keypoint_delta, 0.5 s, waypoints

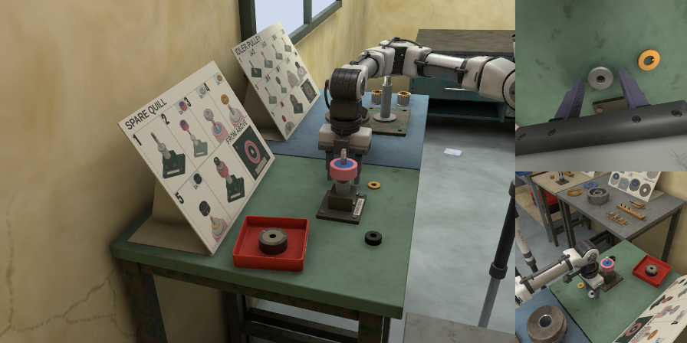R 171 521 924, 0 100 0, 93 0 -37, 52. Camera 545, -3 47 88, 100 6 0

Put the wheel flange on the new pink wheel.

R500510500499499500499500500
